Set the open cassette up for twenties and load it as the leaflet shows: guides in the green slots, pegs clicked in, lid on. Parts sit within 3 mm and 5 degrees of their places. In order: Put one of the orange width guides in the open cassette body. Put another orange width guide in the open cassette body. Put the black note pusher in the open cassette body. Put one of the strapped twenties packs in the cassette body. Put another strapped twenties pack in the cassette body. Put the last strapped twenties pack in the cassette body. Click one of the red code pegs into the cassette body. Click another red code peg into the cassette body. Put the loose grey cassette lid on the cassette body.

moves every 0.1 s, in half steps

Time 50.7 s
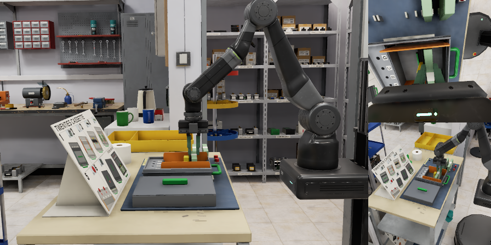C508 R508582605501600497600499498019e567454593

R498506500
R498502500
hold
hold
hold
R502500500500500500515
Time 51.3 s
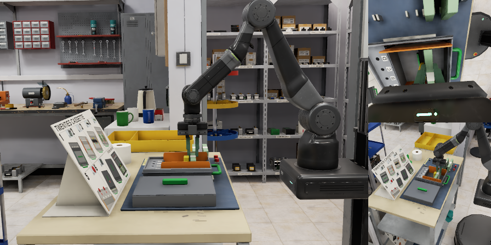C508 R507583605501600497600499498019e566454593

hold
R502498500
hold
hold
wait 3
R502496500
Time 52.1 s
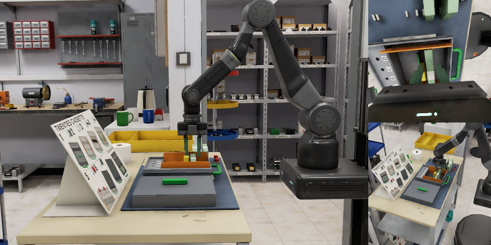C508 R507583605501600497600499498034e566455593

R502492500
R504482504
R504474514
R504470538
R506474564
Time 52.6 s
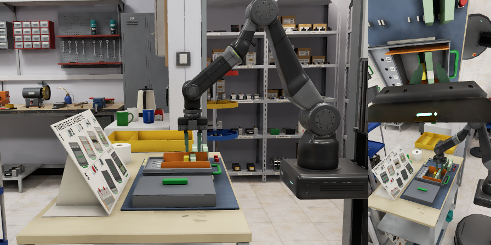C508 R508579609501600497600499498034e569453595

R506484586
R508492602502498500500
R508496608
R508498608504500502500
R510502602
